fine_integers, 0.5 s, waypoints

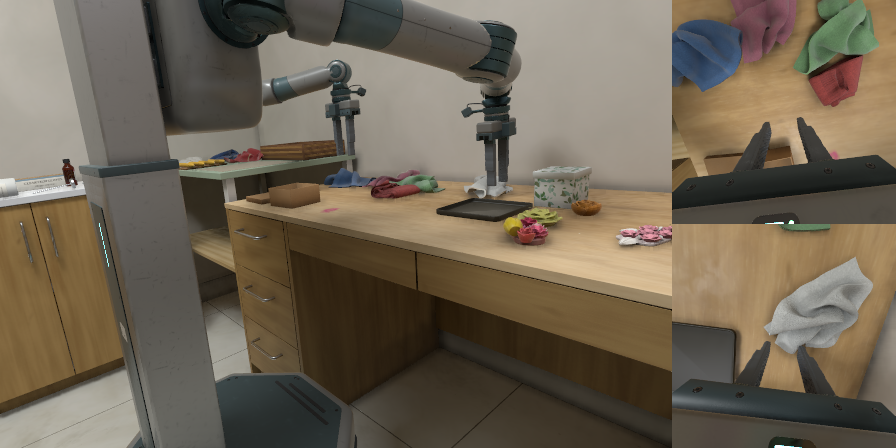R 784 -224 780, 5 0 -100, 100 0 5, 50. L 615 236 881, 0 0 -100, 0 -100 0, 49. Base. Camera -282 -832 962, 60 77 -23, 77 -63 -9
78375,-22410,78043,21967,22016,573,5002,61541,23631,88142,31405,19,24,4866,0,0,0

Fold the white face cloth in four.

78109,-22464,76016,22010,22040,428,5002,61544,23630,88132,31404,19,26,4866,1,-2,-2
